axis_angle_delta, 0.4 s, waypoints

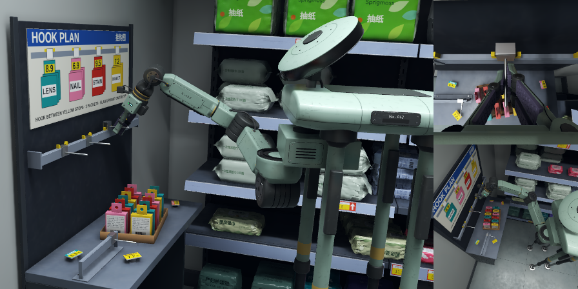R 774 -368 355, 54 -11 -83, -23 -97 -2, 3. Base. Camera 394 1345 720, 1 -97 -23, -100 -2 5

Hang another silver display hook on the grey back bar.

position: 0.0 0.0 -2.7; rotation: -0.08 -1.00 -0.02 1.3; gripper: 0.0
base: 0.0 0.0 0.0
